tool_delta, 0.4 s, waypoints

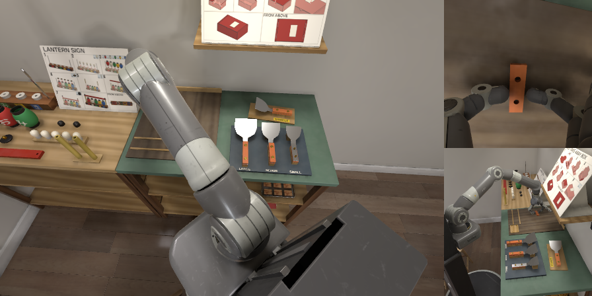R -293 755 743, 0 100 5, -4 -5 100, 24, tips 0 -25 158, 30 119 162, 0 22 160, -30 125 157. Base. Head -40 56. Camera 771, 0 83 56, 100 0 0

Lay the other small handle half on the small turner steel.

R500500501500500500491t500505500i500506494m500495500r500500500 B500500500
